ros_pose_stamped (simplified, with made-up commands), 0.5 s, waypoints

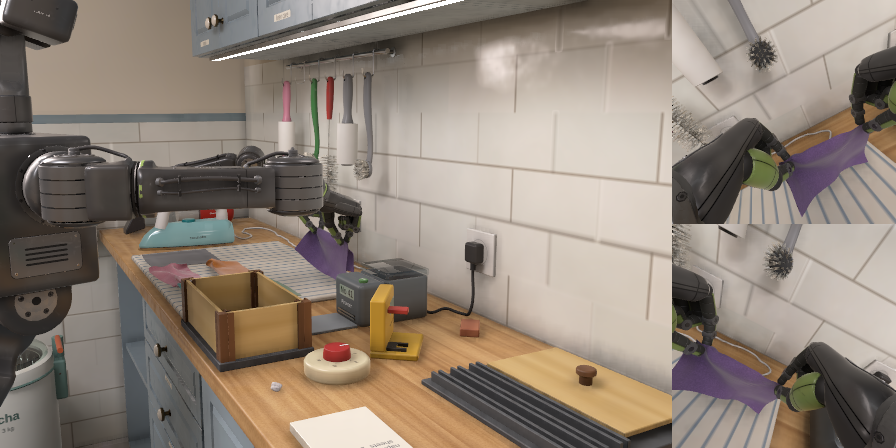R 652 -123 126, 26 18 -95, 94 -26 21, 0, tips 15 41 124, 16 56 125, 7 45 63, -10 43 57, -22 42 51. L 689 11 129, 13 -28 -95, -94 26 -21, 0, tips 17 -40 123, 16 -55 124, 6 -45 63, -10 -43 56, -22 -42 51. Base. Camera -303 -1184 406, 65 74 -17, 75 -66 -1
right_pose: {position: {x: 0.6518, y: -0.1230, z: 0.1257}, orientation: {x: 0.779, y: 0.606, z: 0.160, w: 0.010}}
right_gripper: {position: 0.0000}
right_thumb: {thumb_x: 0.0152, thumb_y: 0.0414, thumb_z: 0.1238}
right_index: {index_x: 0.0163, index_y: 0.0561, index_z: 0.1246}
right_middle: {middle_x: 0.0068, middle_y: 0.0448, middle_z: 0.0634}
right_ring: {ring_x: -0.0099, ring_y: 0.0431, ring_z: 0.0568}
right_little: {little_x: -0.0218, little_y: 0.0419, little_z: 0.0511}
left_pose: {position: {x: 0.6887, y: 0.0115, z: 0.1288}, orientation: {x: 0.587, y: -0.794, z: 0.154, w: 0.033}}
left_gripper: {position: 0.0000}
left_thumb: {thumb_x: 0.0166, thumb_y: -0.0397, thumb_z: 0.1231}
left_index: {index_x: 0.0164, index_y: -0.0551, index_z: 0.1240}
left_middle: {middle_x: 0.0065, middle_y: -0.0450, middle_z: 0.0632}
left_ring: {ring_x: -0.0098, ring_y: -0.0429, ring_z: 0.0560}
left_little: {little_x: -0.0216, little_y: -0.0417, little_z: 0.0510}
base: {forward: 0.0000, left: 0.0000, turn_left: 0.000}

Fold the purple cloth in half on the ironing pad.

right_pose: {position: {x: 0.6563, y: -0.1252, z: 0.1230}, orientation: {x: 0.762, y: 0.607, z: 0.213, w: 0.081}}
right_thumb: {thumb_x: 0.0163, thumb_y: 0.0461, thumb_z: 0.1215}
right_index: {index_x: 0.0165, index_y: 0.0514, index_z: 0.1235}
right_middle: {middle_x: 0.0068, middle_y: 0.0447, middle_z: 0.0634}
right_ring: {ring_x: -0.0100, ring_y: 0.0432, ring_z: 0.0569}
right_little: {little_x: -0.0211, little_y: 0.0411, little_z: 0.0519}
left_pose: {position: {x: 0.6931, y: 0.0101, z: 0.1253}, orientation: {x: 0.567, y: -0.792, z: 0.225, w: -0.021}}
left_thumb: {thumb_x: 0.0167, thumb_y: -0.0530, thumb_z: 0.1182}
left_index: {index_x: 0.0185, index_y: -0.0428, index_z: 0.1189}
left_middle: {middle_x: 0.0064, middle_y: -0.0450, middle_z: 0.0630}
left_ring: {ring_x: -0.0099, ring_y: -0.0431, ring_z: 0.0557}
left_little: {little_x: -0.0212, little_y: -0.0417, little_z: 0.0510}
